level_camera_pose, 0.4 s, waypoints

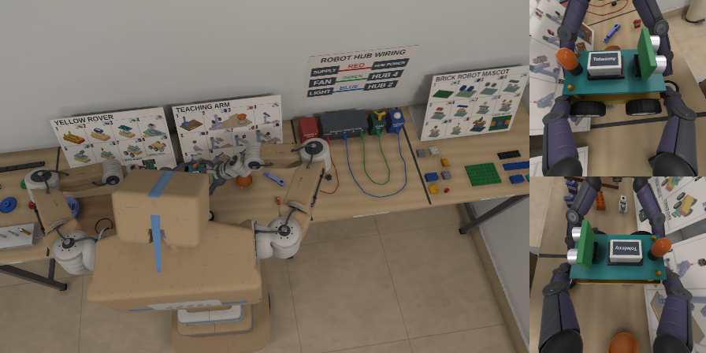R -234 1304 595, -67 73 10, -6 -19 98, 126, tips 0 -77 146, 0 71 147. L -272 1316 591, 76 62 19, 7 20 -98, 126, tips 0 72 146, 0 -71 147. Base. Camera 1437, 0 91 42, 100 -1 0
R442826399433573510494481598126t500500500i500500500 L432829398576562519507520402126t500500500i500500500 B500500500

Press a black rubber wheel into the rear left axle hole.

R451817398433573510494481598126t500490493i500515492 L432829398576562519508520402111t500453503i500570495
